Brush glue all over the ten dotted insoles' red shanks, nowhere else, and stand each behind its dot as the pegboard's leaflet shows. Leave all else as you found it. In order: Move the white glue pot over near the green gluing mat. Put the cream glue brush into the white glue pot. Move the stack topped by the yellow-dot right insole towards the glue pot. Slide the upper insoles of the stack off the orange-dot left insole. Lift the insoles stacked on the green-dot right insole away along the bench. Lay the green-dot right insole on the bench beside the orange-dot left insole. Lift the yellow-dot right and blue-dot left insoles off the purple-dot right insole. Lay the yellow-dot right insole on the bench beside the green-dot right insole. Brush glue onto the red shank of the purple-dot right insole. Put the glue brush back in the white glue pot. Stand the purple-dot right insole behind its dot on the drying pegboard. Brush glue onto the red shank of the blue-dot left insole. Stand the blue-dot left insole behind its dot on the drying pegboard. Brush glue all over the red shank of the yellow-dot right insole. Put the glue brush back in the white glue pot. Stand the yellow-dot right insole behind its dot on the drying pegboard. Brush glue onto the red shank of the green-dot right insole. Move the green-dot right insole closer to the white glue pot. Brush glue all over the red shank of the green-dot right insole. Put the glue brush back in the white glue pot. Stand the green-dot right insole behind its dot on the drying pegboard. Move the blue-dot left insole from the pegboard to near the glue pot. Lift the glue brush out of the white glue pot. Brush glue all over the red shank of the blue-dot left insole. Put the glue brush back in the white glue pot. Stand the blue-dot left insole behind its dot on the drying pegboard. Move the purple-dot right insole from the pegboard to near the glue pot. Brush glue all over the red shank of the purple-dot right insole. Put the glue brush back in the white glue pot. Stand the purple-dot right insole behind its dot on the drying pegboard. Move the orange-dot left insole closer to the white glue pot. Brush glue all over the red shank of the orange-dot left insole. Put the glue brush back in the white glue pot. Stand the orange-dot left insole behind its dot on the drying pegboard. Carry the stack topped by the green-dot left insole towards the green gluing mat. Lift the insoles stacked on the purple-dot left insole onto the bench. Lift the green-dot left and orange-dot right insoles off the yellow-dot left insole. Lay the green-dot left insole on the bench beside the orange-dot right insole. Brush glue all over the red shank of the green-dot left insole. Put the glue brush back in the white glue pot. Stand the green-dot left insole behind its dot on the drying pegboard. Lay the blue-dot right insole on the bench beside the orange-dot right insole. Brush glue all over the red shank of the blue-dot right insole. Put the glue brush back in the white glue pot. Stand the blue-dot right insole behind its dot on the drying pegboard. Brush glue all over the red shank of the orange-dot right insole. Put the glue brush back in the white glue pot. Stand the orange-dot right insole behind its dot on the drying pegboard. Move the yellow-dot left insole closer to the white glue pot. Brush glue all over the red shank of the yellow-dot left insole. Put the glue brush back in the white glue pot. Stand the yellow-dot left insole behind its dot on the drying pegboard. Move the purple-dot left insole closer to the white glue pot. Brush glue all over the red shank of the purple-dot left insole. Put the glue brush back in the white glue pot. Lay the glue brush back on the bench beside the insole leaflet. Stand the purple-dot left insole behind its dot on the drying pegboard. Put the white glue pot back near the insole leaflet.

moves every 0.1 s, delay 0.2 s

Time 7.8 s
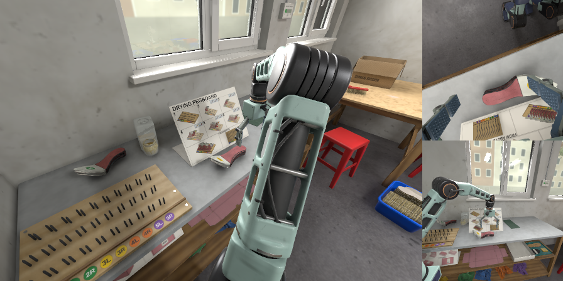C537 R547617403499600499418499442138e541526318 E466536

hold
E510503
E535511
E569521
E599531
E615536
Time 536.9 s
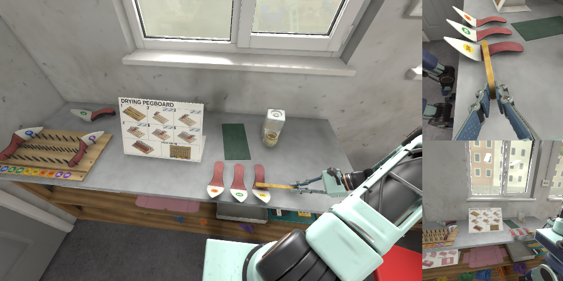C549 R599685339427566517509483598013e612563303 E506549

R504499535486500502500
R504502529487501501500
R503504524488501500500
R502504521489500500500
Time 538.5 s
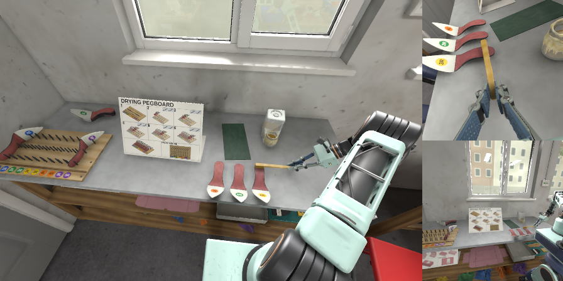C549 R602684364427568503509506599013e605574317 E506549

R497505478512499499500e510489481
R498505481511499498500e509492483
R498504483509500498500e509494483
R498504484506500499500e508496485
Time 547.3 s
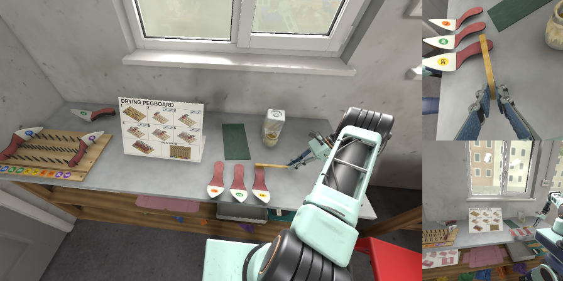C549 R602685367435575487508523597013e597580325 E506549

R500496500509500499500
R499490483513500498500
R497488466515501498500
R494492457514500499500
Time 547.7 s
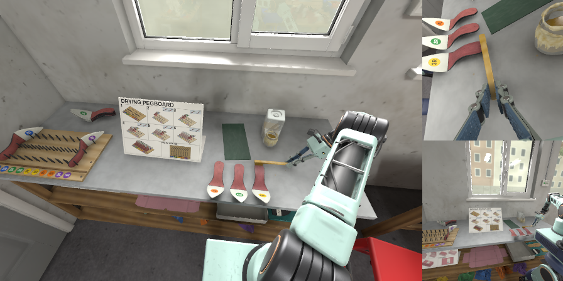C549 R602685370436576492508517598013e597580324 E506549

R494498459514499499500
R495503467514499498500
R496505475513500498500
R497505480511500499500
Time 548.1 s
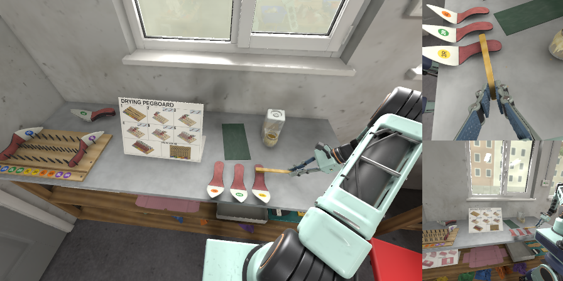C549 R601682355438578511509493599013e601558313 E506549

R497505482509500499500
R498504484508500499500
R498504484
R499504485500500499500
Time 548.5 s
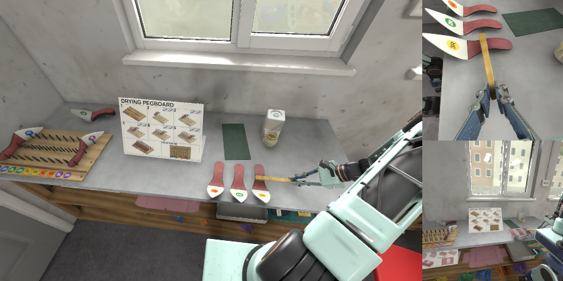C549 R599684345440576525509476597013e607553303 E506549

R499503488495500499500
R500501491492500500500
R500501496494500501500
R500501499
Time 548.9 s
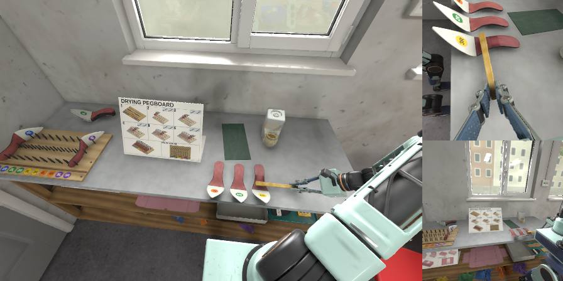C549 R599686339442577526509474596013e609552299 E506549

hold
hold
R504498496501500500500
R505497492
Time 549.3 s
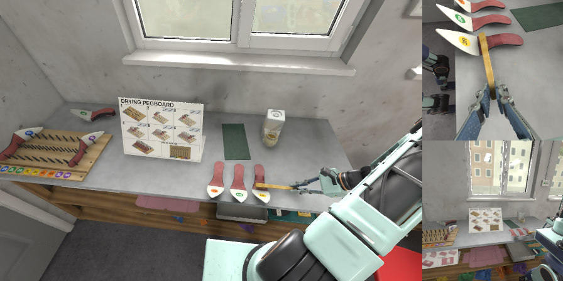C549 R599686337441578522509479597013e608552301 E506549

R488498496501500500500
R470500502
R477501503
R497502501500500499500
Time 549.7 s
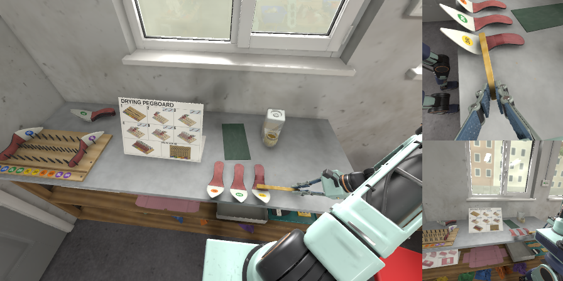C549 R598685336441577523509478597013e608551300 E506549

R512502498
R519501497
R520500497
R520500498500500499500
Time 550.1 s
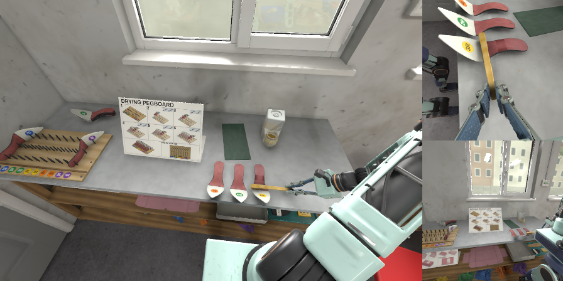C549 R594686336442578523509478597013e607550300 E506549

R522500497
R522500497
R504498500
R481496503
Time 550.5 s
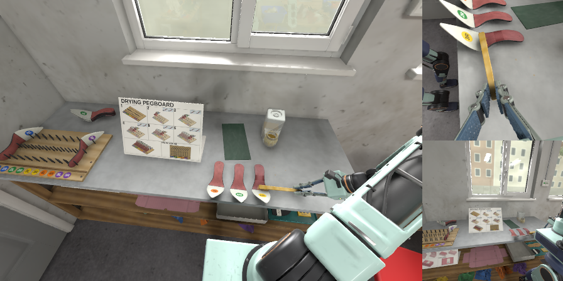C549 R604686335442578523509478597013e609552299 E506549

R464497505
R461500505
R477502503500500500500
R498503500
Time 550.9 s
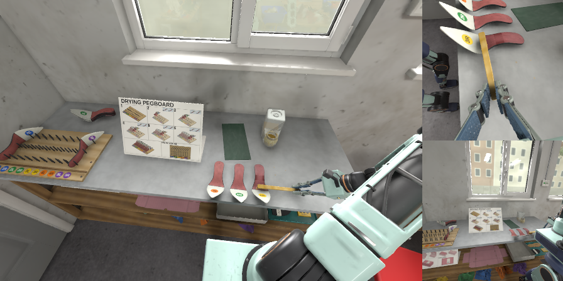C549 R600685335443578523509478597013e607550299 E506549

R512501499500500500500
R518500498
R520500497
R520500497500501499500
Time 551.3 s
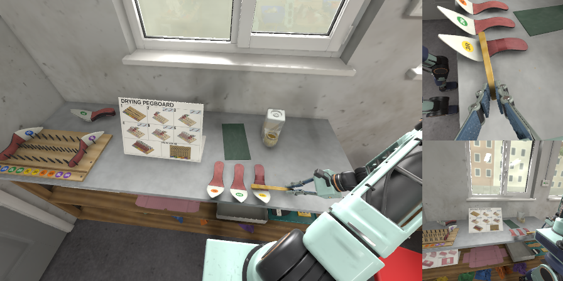C549 R594686336443579523509478597013e606549300 E506549

R523500497
R522500497
R504499500
R481497503
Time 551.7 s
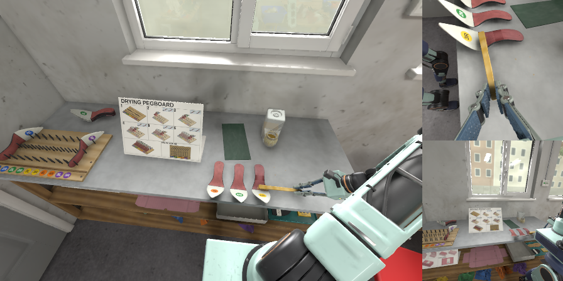C549 R604686335444579524509478597013e609551299 E506549

R464498505
R461500505
R477502502
R497502500500500500500
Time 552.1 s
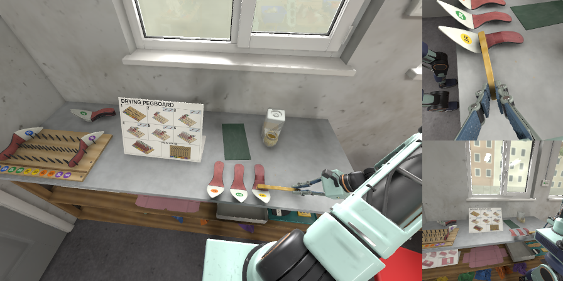C549 R598685336444580524509478597013e607549299 E506549

R512501499
R518500498
R520500497500500499500
R520500497
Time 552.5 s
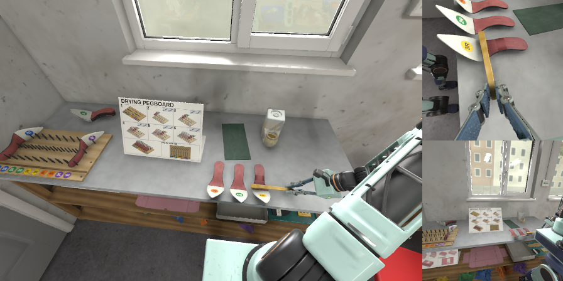C549 R594686336444580524509478597013e606548300 E506549

R523500497
R522500497
R504498499
R482497503
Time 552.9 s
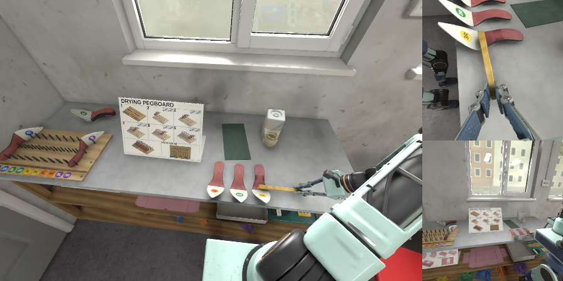C549 R604686335445580524509478597013e608550299 E506549

R465498505500500499500
R461500505e487489507
R477502503
R497502500500500500500
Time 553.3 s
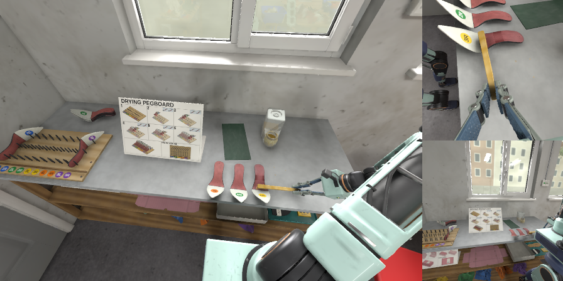C549 R598685335445580524509477597013e606548299 E506549

R512501498
R518501497
R520501498
R520500498500500499500
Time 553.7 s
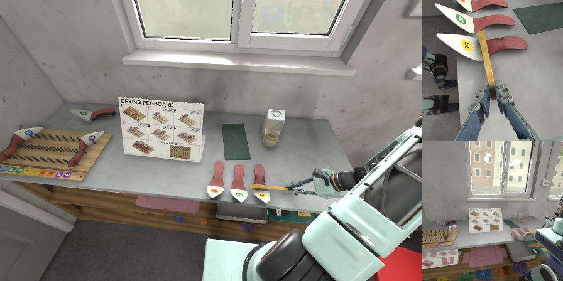C549 R593685336446581524509477597013e605547300 E506549

R522500497
R522500497
R504498500
R481496502
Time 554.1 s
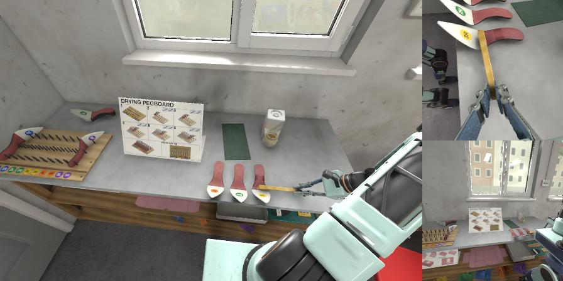C549 R604686335446581524509477597013e607550299 E506549

R464497505
R461500505
R478502503
R498502500500500500500
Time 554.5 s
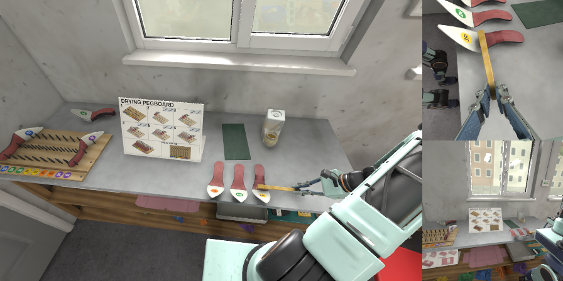C549 R600685335447581524509477597013e605547300 E506549

R512502498
R518501497
R520500497500500499500
R520500498
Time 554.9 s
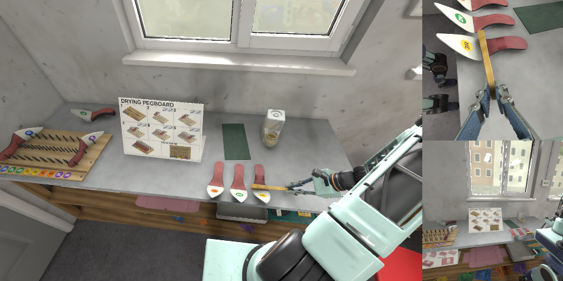C549 R594685336447581524509477597013e605547300 E506549

R523500497
R522500497499501499500
R504498500
R481497503
